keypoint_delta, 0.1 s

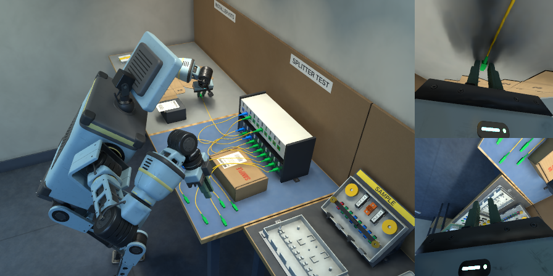R 5 878 863, 38 92 -8, 23 -1 97, 19. L -37 1134 1912, -14 87 47, -96 0 -29, 19. Base. Camera 1149, 0 61 80, 100 0 0

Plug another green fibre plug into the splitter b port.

R500500500 L500503500518500505482500495 B500500500
